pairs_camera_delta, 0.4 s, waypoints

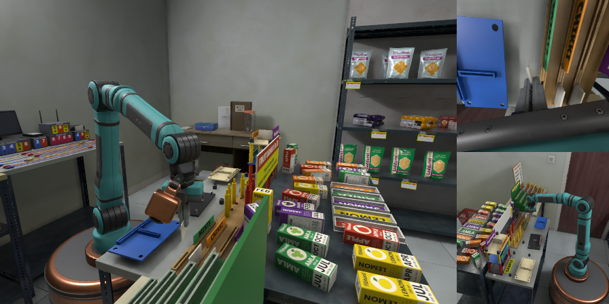R -130 206 728, -1 97 23, 100 3 -5, 2. Base. Camera 458, 1 -97 -24

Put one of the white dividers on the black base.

position x=-4 y=-28 z=+106 rotation rx=+0.4 ry=-27.3 rz=-6.9 grip=-2 | base forward=+0 left=+0 turn_left=+0.0
